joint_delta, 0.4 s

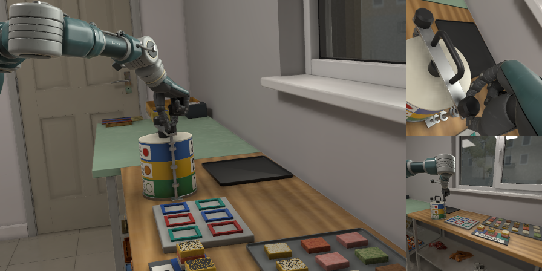R joints 75 111 -86 125 77 -44 19, 375 -417 1051, 0 0 -100, 100 2 0, 11, tips 7 28 124, 22 65 125, 6 45 70, -10 41 62, -21 40 56. Torso joints 778. Base. Camera -594 -1382 1272, 74 65 -18, 65 -76 -7

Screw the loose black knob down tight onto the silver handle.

R500500501501499498502489t510498499i492502500m500500500r500500500l500500500 B500500500
